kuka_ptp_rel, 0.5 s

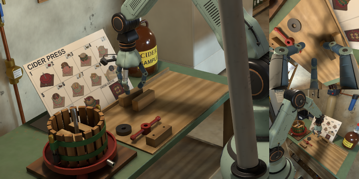R joints 3 24 103 3 45 62, 476 -14 139, 0 3 -100, 40 -92 -3, 55, tips 0 -36 147, 30 18 146, -31 18 146. Torso joints 270. Base. Camera -475 1050 865, 58 -67 -46, -78 -62 -8

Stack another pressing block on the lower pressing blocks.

PTP_REL {A1 8.45, A2 6.68, A3 -2.83, A4 0.69, A5 -3.81, A6 -14.85}
GRIP(55.2)
